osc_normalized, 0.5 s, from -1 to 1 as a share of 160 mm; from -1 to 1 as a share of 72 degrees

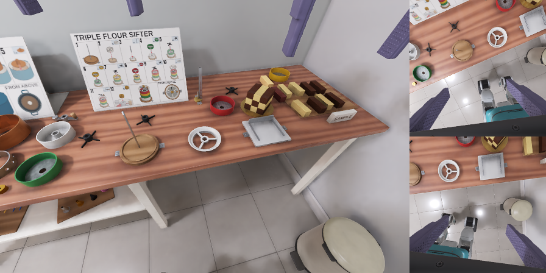R 403 -177 1203, 0 0 -100, 0 -100 0, 128. L 406 172 1249, 0 0 -100, 0 -100 0, 128. Base. Camera 149 3 1288, 67 3 -74, 4 -100 0

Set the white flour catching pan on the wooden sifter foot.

[0.000, 0.000, 0.000, 0.000, 0.000, 0.000, -1.00, 0.000, 0.000, 0.000, 0.000, 0.000, 0.000, -1.00, 0.840, 0.000, 0.000]
